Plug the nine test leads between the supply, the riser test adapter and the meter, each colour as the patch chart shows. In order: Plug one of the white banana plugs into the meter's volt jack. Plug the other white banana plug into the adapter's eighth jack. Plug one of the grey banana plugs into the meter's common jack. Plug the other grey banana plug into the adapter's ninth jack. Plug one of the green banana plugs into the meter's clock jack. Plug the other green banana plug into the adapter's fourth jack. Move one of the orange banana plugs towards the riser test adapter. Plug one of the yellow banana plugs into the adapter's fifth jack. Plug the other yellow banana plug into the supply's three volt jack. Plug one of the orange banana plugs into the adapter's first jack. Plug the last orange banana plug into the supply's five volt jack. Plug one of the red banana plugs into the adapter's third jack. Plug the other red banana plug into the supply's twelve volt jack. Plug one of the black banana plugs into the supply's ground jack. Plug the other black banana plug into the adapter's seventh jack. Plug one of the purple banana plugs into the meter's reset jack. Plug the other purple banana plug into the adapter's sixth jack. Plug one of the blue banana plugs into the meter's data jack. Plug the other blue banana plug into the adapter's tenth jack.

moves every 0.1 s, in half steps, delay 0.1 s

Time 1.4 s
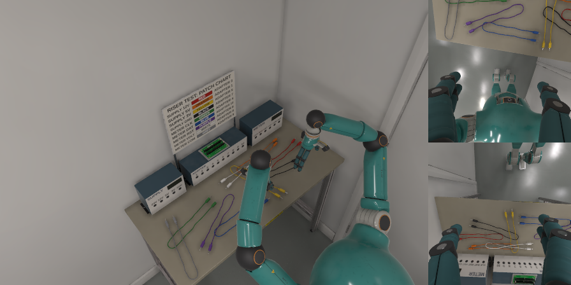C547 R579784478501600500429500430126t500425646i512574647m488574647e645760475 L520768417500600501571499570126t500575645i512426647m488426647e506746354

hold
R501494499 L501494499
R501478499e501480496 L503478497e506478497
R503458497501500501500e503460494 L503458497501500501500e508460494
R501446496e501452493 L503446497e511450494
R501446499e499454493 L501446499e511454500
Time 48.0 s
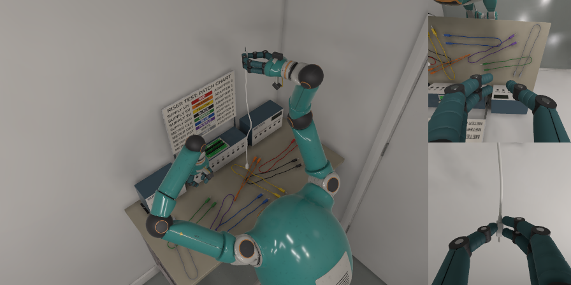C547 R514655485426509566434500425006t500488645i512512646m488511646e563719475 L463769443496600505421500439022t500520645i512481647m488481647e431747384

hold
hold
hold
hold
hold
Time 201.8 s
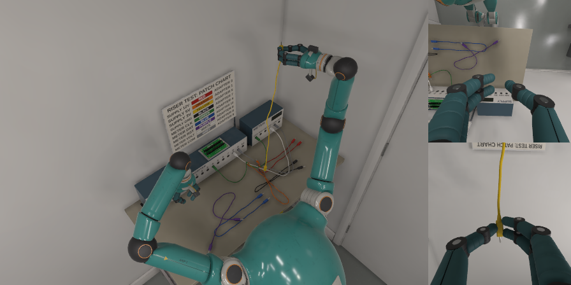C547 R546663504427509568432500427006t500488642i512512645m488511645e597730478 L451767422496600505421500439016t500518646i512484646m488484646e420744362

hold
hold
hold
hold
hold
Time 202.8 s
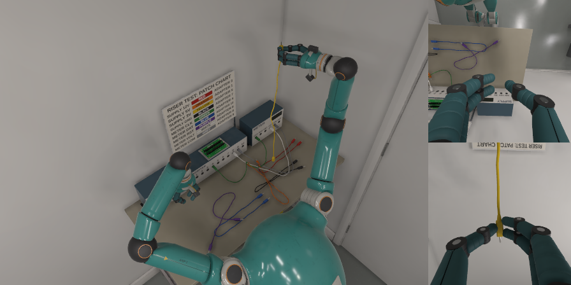C547 R546663504427509568432500427006t500488642i512512645m488511645e597730478 L451767422496600505421500439016t500518646i512484646m488484646e420744362

hold
hold
hold
hold
hold
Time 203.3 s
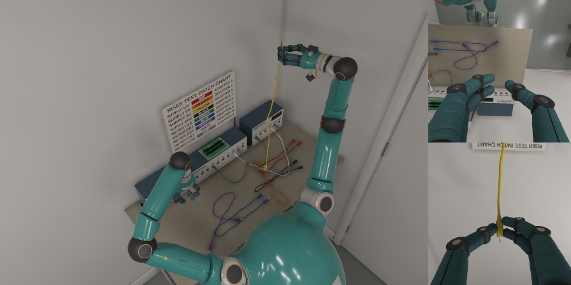C547 R546663504427509568432500427006t500488642i512512645m488511645e597730478 L451767422496600505421500439016t500518646i512484646m488484646e420744362

hold
hold
hold
hold
hold
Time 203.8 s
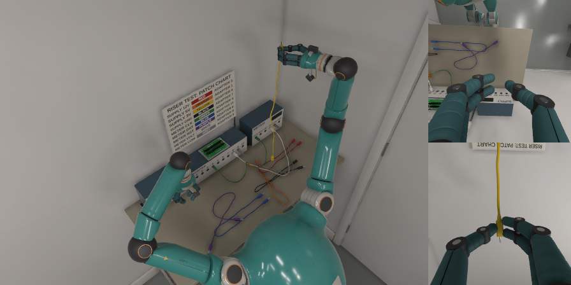C547 R546663504427509568432500427006t500488642i512512645m488511645e597730478 L451767422496600505421500439016t500518646i512484646m488484646e420744362

hold
hold
hold
hold
hold
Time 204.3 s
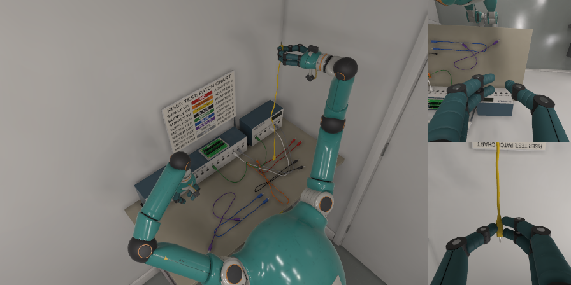C547 R546663504427509568432500427006t500488642i512512645m488511645e597730478 L451767422496600505421500439016t500518646i512484646m488484646e420744362

hold
hold
hold
hold
hold
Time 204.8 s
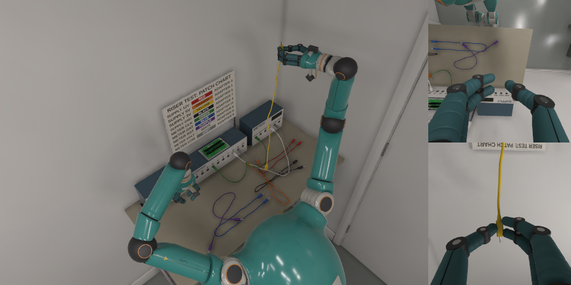C547 R546663504427509568432500427006t500488642i512512645m488511645e597730478 L451767422496600505421500439016t500518646i512484646m488484646e420744362

hold
hold
hold
hold
hold
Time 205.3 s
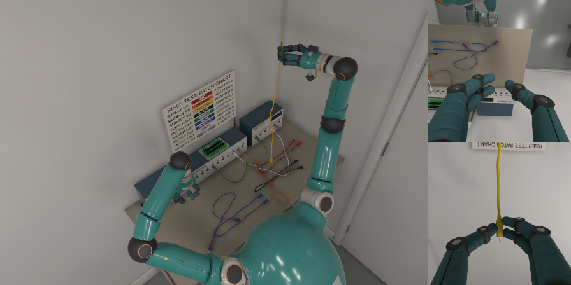C547 R546663504427509568432500427006t500488642i512512645m488511645e597730478 L451767422496600505421500439016t500518646i512484646m488484646e420744362

hold
hold
hold
hold
hold
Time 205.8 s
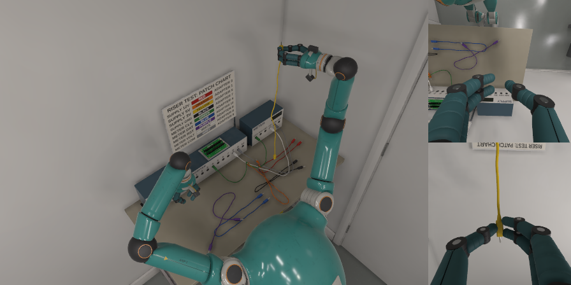C547 R546663504427509568432500427006t500488642i512512645m488511645e597730478 L451767422496600505421500439016t500518646i512484646m488484646e420744362

hold
hold
hold
hold
hold
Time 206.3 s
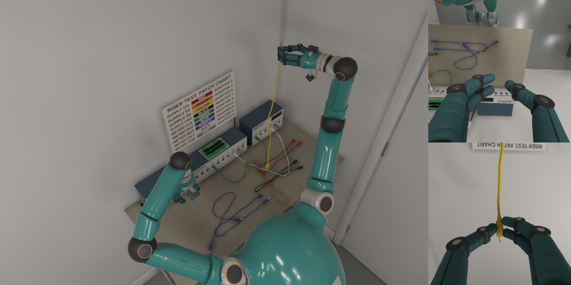C547 R546663504427509568432500427006t500488642i512512645m488511645e597730478 L451767422496600505421500439016t500518646i512484646m488484646e420744362

hold
hold
Rt500518492i500481490
hold
hold
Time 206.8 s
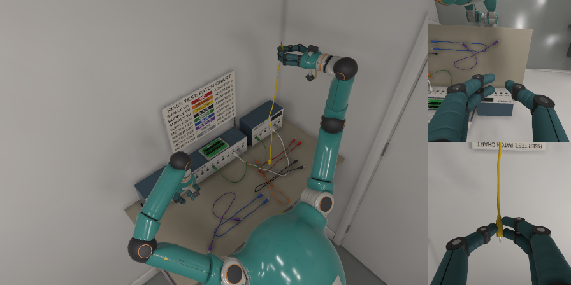C547 R546663504427509568432500427006t500488643i512511644m488511645e597730478 L451767422496600505421500439016t500518646i512484646m488484646e420744362

hold
Rt500520490i500482491m500484493
hold
hold
hold
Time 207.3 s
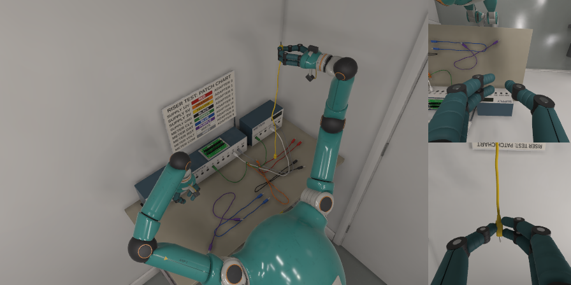C547 R546663504427509568432500427006t500488643i512511644m488511645e597730478 L451767422496600505421500439016t500518646i512484646m488484646e420744362

hold
hold
hold
hold
hold
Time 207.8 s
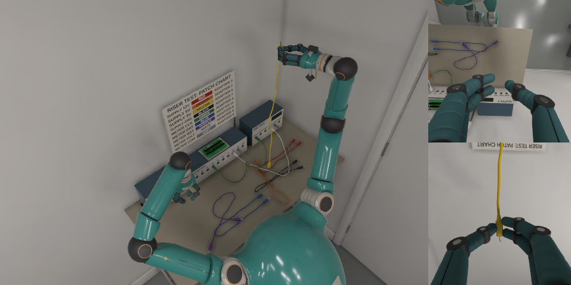C547 R546663504427509568432500427006t500488643i512511644m488511645e597730478 L451767422496600505421500439016t500518646i512484646m488484646e420744362

hold
hold
hold
hold
hold
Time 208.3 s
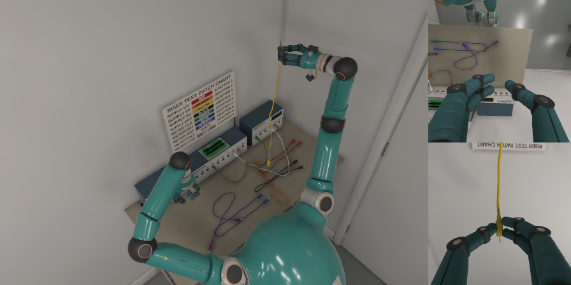C547 R546663504427509568432500427006t500488643i512511644m488511645e597730478 L451767422496600505421500439016t500518646i512484646m488484646e420744362

hold
hold
hold
Rt500520489i500483492
hold
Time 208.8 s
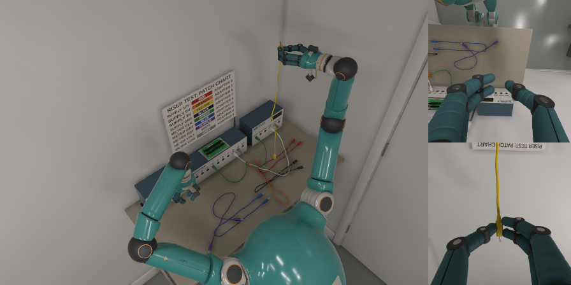C547 R546663504427509568432500427006t500488643i512511644m488511645e597730478 L451767422496600505421500439016t500518646i512484646m488484646e420744362

hold
hold
hold
hold
hold
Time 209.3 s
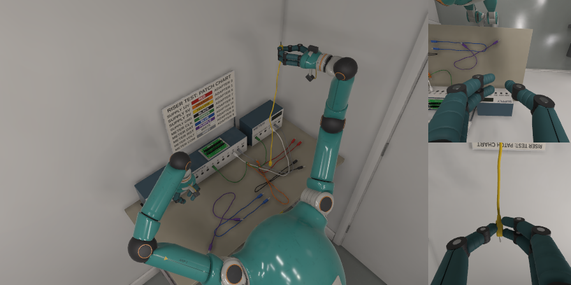C547 R546663504427509568432500427006t500488643i512511644m488511645e597730478 L451767422496600505421500439016t500518646i512484646m488484646e420744362

hold
hold
hold
hold
hold
